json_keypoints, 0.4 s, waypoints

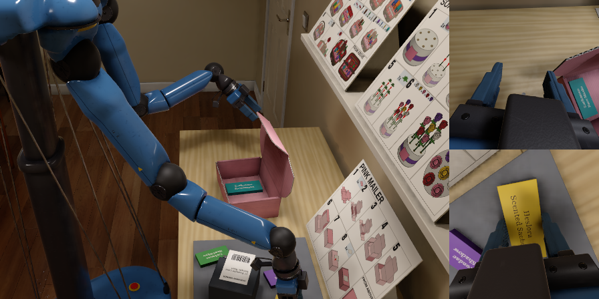R 602 -466 28, 24 -10 -97, -37 -93 0, 52. L 603 307 202, 70 -25 -67, -34 -94 1, 65. Base. Camera 321 -1268 1049, 9 84 -54, 100 -10 1
{"right": {"points": [573.8, -454.3, 144.3, 615.9, -432.3, 28.4, 588.9, -499.4, 28.4]}, "left": {"points": [518.9, 337.8, 282.0, 588.7, 267.4, 202.2, 617.2, 347.1, 201.6]}, "base": [0.0, 0.0, 0.000]}

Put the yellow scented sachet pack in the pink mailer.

{"right": {"points": [574.0, -454.3, 150.0, 615.0, -435.2, 34.0, 590.3, -496.5, 34.0]}, "left": {"points": [519.2, 337.7, 281.8, 588.9, 267.2, 201.9, 617.4, 347.0, 201.4]}, "base": [0.0, -0.1, 0.000]}
